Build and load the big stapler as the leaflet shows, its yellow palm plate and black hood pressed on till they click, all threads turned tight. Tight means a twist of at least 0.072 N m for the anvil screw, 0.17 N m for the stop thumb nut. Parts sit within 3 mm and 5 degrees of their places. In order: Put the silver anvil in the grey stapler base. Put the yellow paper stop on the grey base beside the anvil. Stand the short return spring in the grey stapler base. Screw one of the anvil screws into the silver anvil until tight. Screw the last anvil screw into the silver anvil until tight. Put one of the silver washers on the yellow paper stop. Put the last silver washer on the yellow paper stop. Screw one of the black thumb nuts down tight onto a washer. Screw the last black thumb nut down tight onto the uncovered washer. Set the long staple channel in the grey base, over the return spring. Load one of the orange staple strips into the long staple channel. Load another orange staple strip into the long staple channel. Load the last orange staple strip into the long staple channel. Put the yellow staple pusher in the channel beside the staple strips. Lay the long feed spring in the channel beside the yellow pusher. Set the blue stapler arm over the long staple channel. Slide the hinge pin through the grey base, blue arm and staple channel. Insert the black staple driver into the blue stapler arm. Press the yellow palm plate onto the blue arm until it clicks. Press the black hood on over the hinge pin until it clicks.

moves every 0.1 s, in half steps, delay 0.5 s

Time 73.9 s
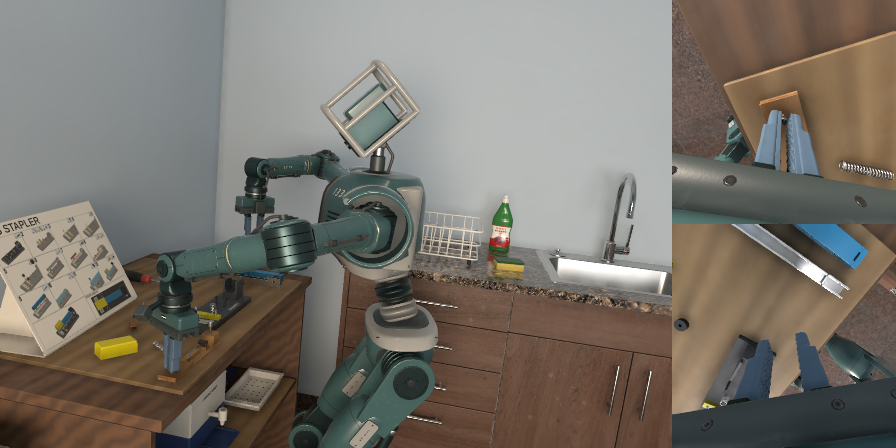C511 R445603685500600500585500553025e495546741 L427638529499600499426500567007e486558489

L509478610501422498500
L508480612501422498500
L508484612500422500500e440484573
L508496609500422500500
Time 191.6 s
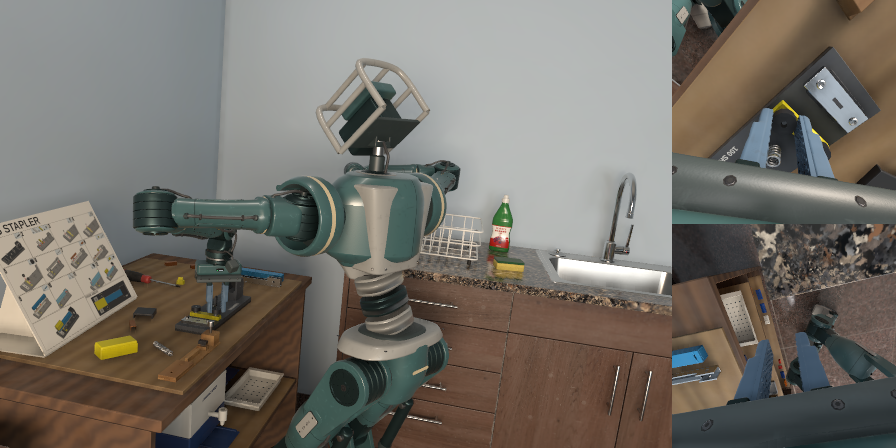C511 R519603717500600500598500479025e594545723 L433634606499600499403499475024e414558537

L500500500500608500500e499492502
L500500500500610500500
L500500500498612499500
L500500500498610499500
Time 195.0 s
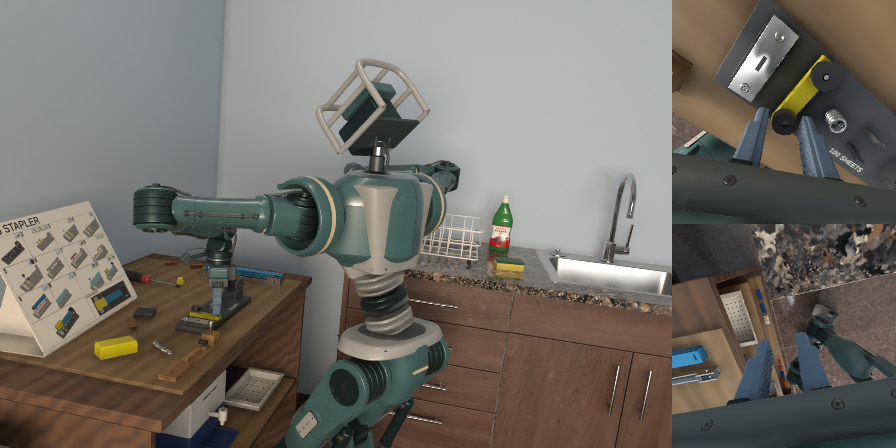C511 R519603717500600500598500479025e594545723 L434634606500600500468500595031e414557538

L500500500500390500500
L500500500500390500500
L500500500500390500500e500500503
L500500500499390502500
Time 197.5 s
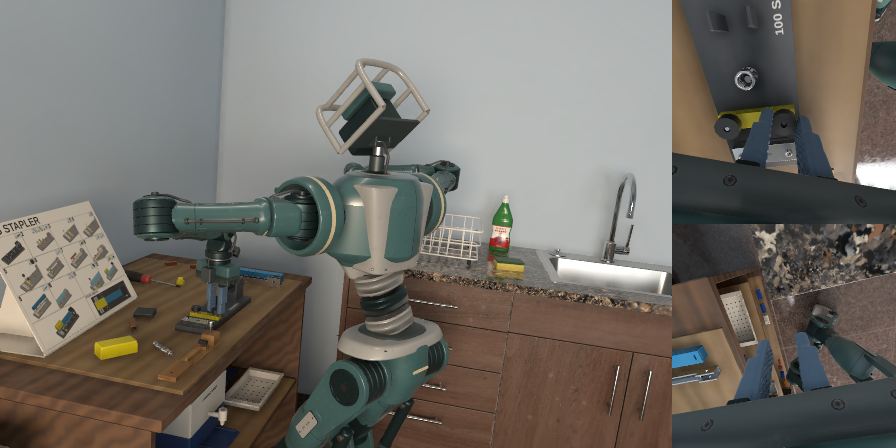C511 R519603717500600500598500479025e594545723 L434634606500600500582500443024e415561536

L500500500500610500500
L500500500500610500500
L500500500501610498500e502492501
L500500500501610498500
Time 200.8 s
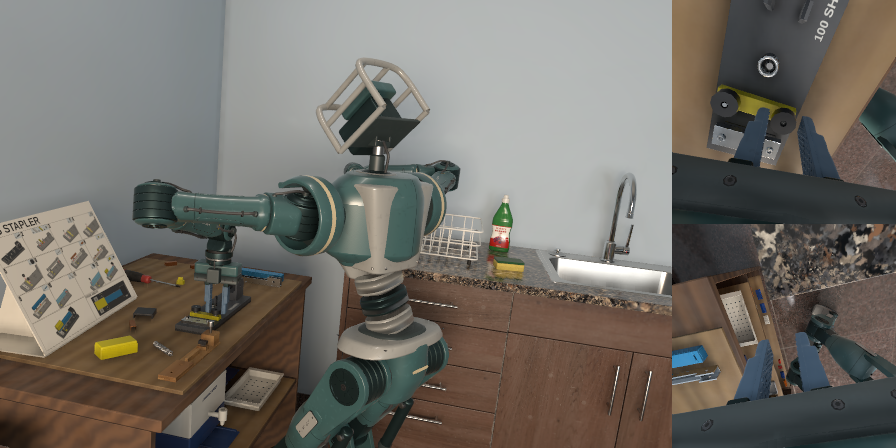C511 R519603717500600500598500479025e594545723 L434635606500600499599500489031e414555539

L499500502500390500500e500502500
L500500500500390500500
L500500500500390500500
L500500500500390500500e501502496
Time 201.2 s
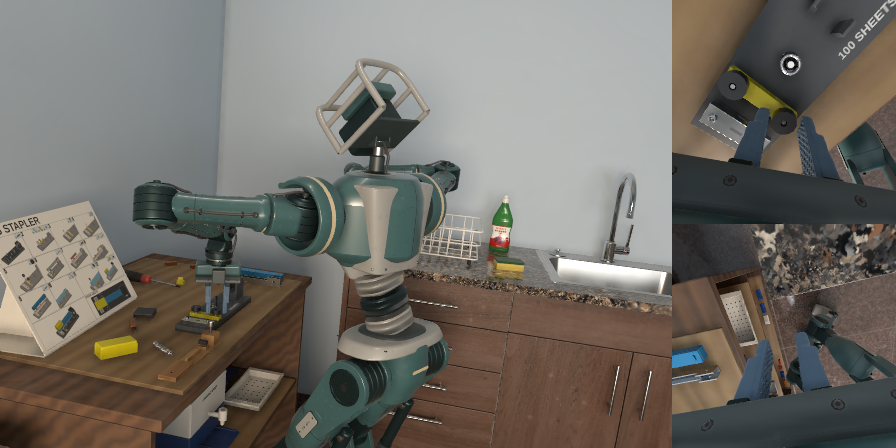C511 R519604717500600500598500479025e594545723 L434635606500600500594500533031e414555538

L500500500500390500500
L500500500500390500500
L500500500500390500500
L500500500499390502500e498500499
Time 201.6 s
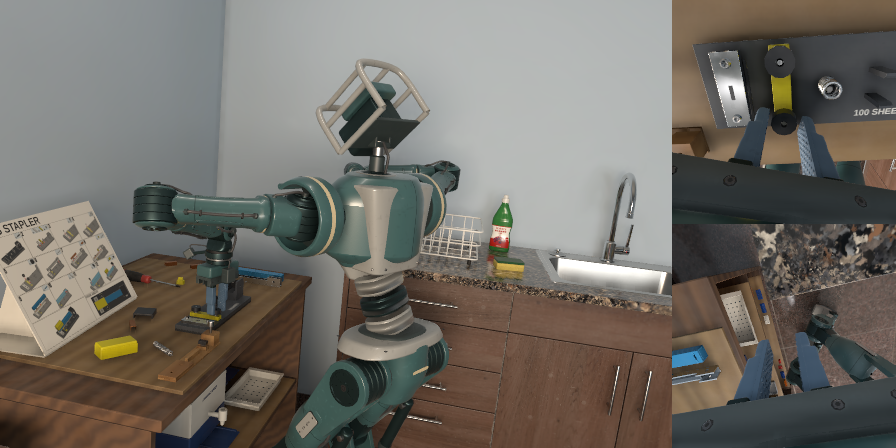C511 R519603717500600500598500479025e594545723 L434635606500600500539500592031e414556538

L500500500497390500500
L500500500500390500500
L500500500500390500500e501502496
L500500500500390500500
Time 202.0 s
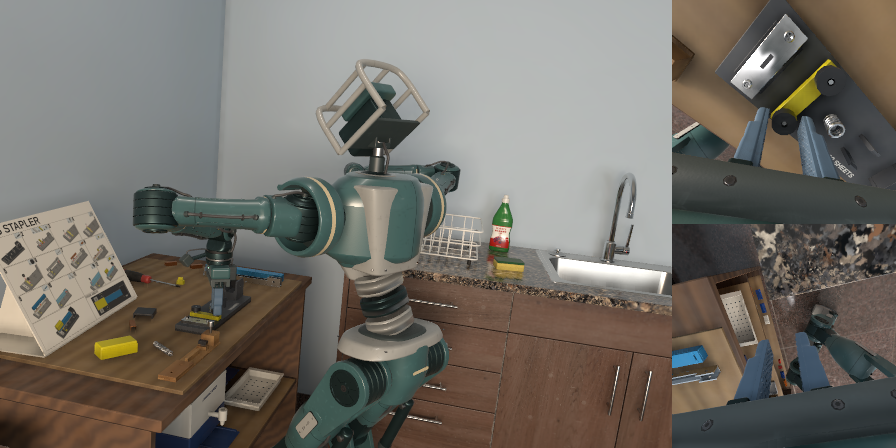C511 R519603717500600500598500479025e594546723 L434635606500600500458500591031e414557537

L500500500499392502500
L500500500499390502500
L500500500500390500500e501500498
L500500500500390500500
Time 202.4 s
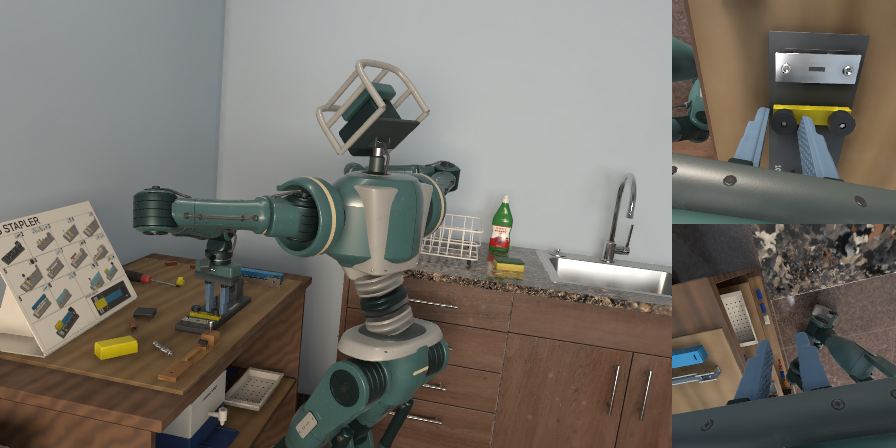C511 R519603717500600500598500479025e594546723 L434635606500600499405500530031e414558537

L500500500500390500500
L500500500499390502500
L500500500499390502500e497500500
L500500500500390500500
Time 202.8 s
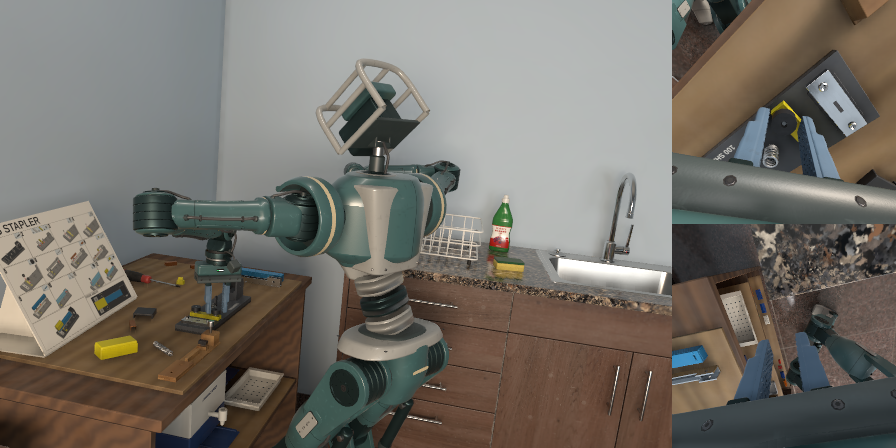C511 R519603717500600500598500479025e594545723 L434635606500600499413499450031e415559537

L500500500500390500500
L500500500500392500500
L500500500500390500500e499500502
L500500500500398500492
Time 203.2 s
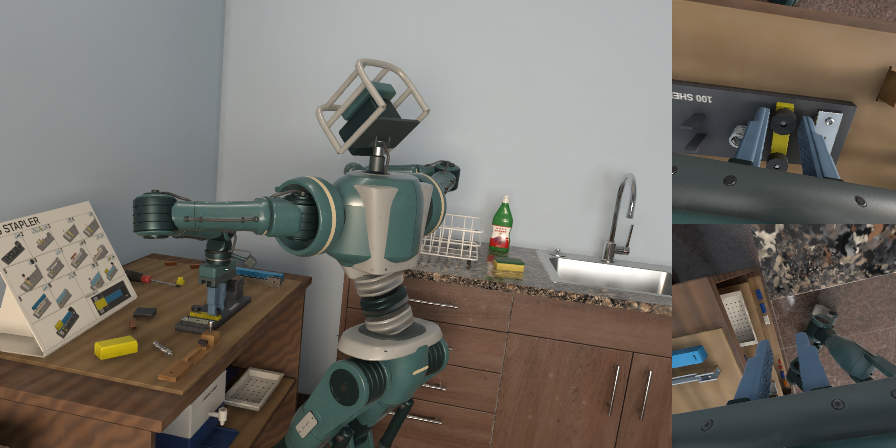C511 R519603717500600500598500479025e594545723 L433635606500600499479499402031e415560537

L502500501500436500500
L500500500
L500500500498496499492
hold
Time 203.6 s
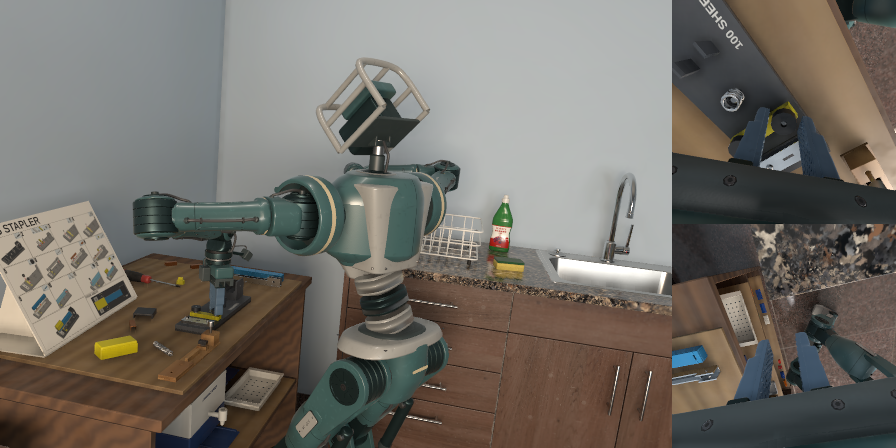C511 R519604717500600500598500479025e594545723 L433635606500600500557500418031e415561536

hold
L500500500500502500500
hold
hold
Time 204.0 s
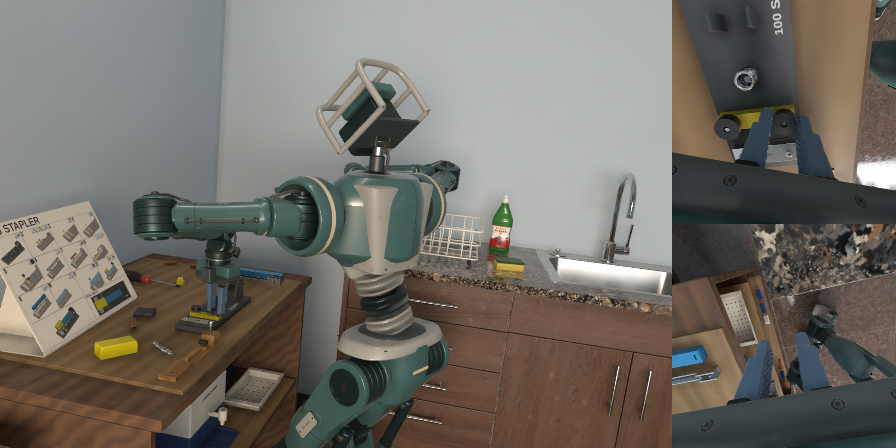C511 R519603717500600500598500479025e594545723 L434635606500600500584500446024e415561536

L500500500500546500500
L500500500500592500500
L500500500500608500500e497494500
L500500500500610500500
L500500500501610498500
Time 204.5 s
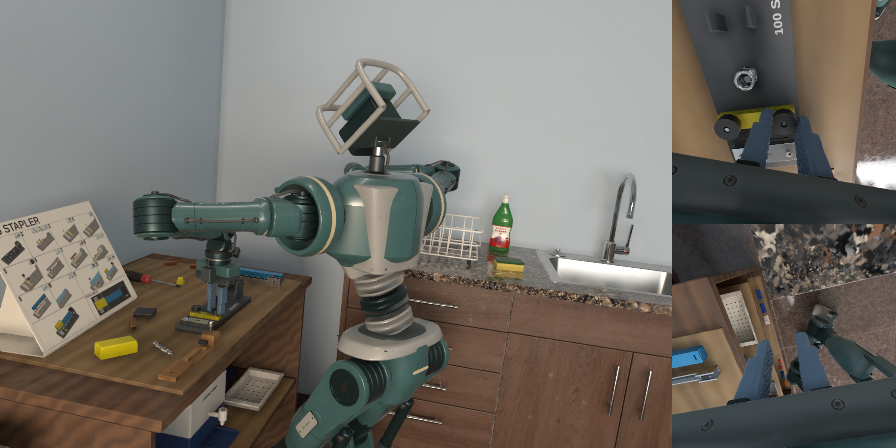C511 R519603717500600500598500479025e594545723 L434635606500600499584500446024e415561537

L500500500501610498500e498494499
L500500500501610498500
L500500500502608501500
L500500500503610500500
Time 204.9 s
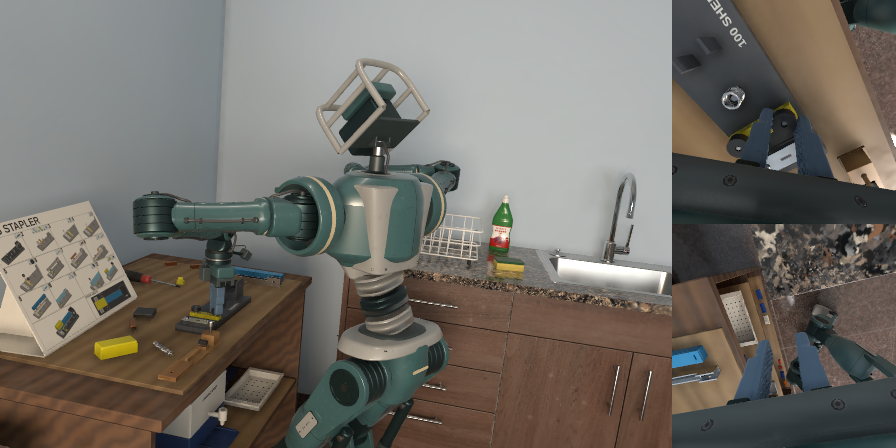C511 R519603717500600500598500479025e594545723 L434635606500600499544499410024e415561537

Re498500499 L500500500501610498500e500492500
L500500500501610498500
L500500500500610500500
L500500500500610500500
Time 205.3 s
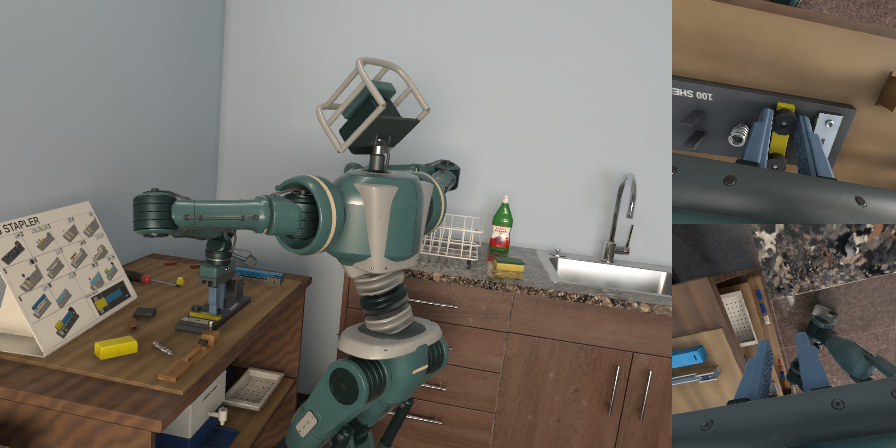C511 R519603717500600500598500479025e594545723 L434635606500600499463499407024e415559537

L500500500501610498500e500492503
Re499508502 L500500500501610498500
L500500500501610498500
L500500500500610500500e500498500
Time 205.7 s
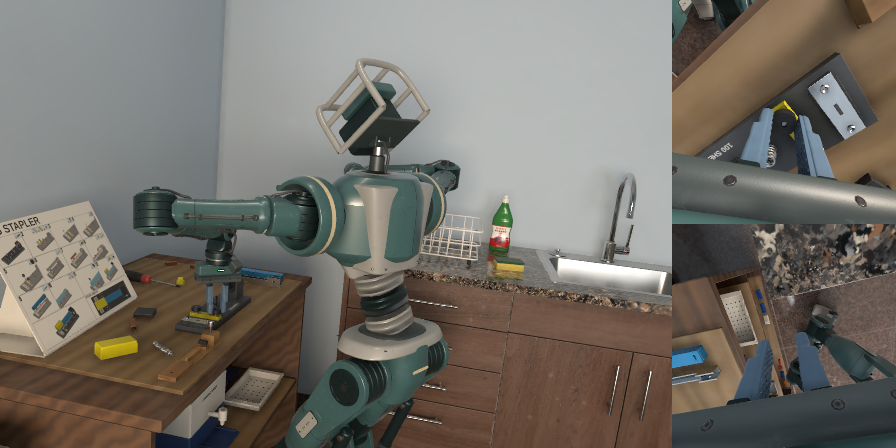C511 R519604717500600500598500479025e594545722 L434635606500600499407500464024e415559537

L500500500500610500500
L500500500500610500500e499494504
L500500500500610500500
L500500500501610498500
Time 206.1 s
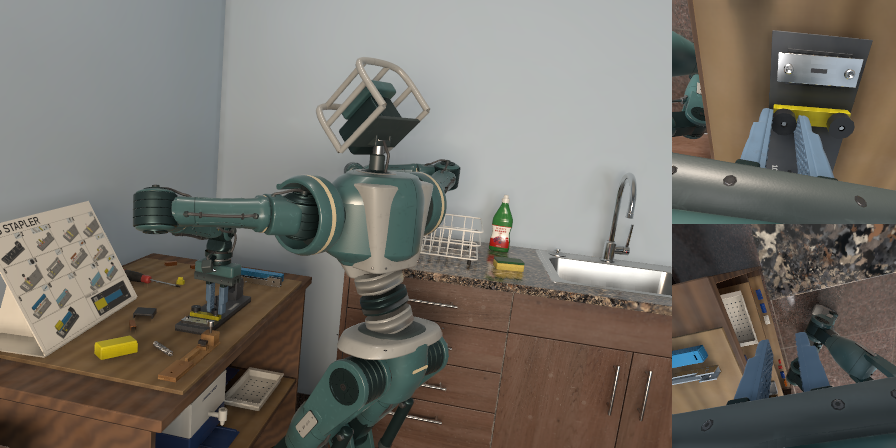C511 R519603717500600500598500479025e594545723 L433635606500600500411500545024e414558538

L500500500501610498500e500492503
L500500500500610500500
L500500500500612500500
L500500500500610500500
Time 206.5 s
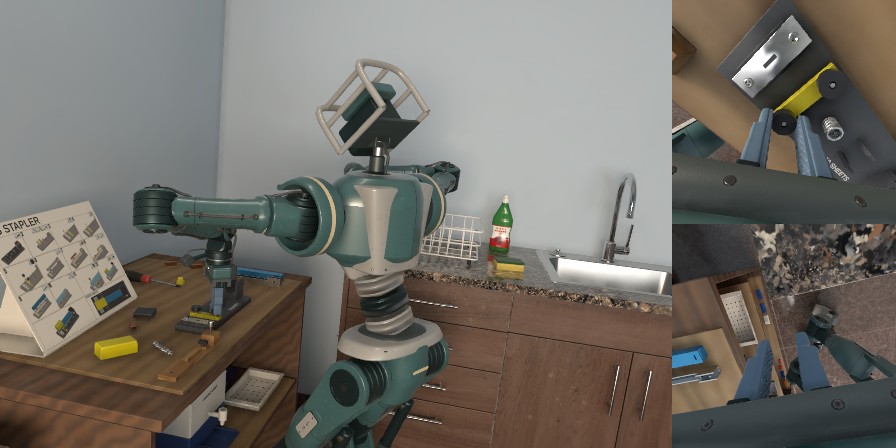C511 R519603717500600500598500479025e594546723 L433635606500600499473500596024e414557538

L500500500500610500500e499494502
L500500500501610498500
L501500498501602498500
L501500498500564500500
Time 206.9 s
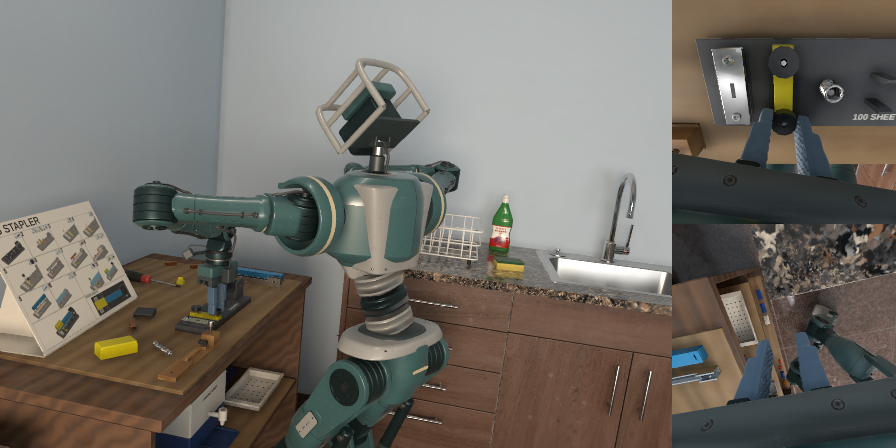C511 R519603717500600500598500479025e594546723 L433635606500600499553501585024e414556538

L500500500500522500510
L500500500500502500508
hold
hold
